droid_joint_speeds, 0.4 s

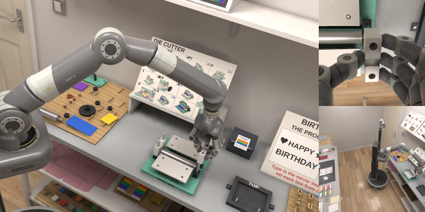R joints 6 48 -20 70 -7 70 11, 722 -232 157, 6 -11 -99, 57 -81 12, 17, tips 0 -21 175, 30 19 177, 0 19 177, -30 20 177. Torso joints 793. Camera 45 -854 1011, 45 66 -60, 88 -46 15

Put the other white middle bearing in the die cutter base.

[0.00, 0.02, 0.00, 0.00, 0.01, -0.03, 0.01, 0.98, 0.000, 0.000, 0.000, 0.000, 0.001, 0.002, 0.000, 0.001, 0.003, 0.000, 0.000, 0.000, 0.000]
